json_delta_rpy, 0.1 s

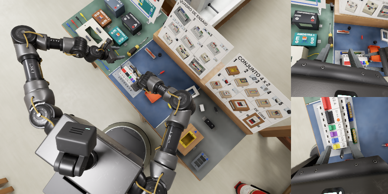R 487 116 937, 9 34 -94, 97 -26 0, 58. L 563 286 1059, 64 -30 -71, -43 -90 0, 58. Base. Camera 218 -131 2184, 17 12 -98, 55 -83 0

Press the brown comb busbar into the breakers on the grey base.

{"right": {"position": {"x": -0.1, "y": -0.4, "z": 9.7}}}
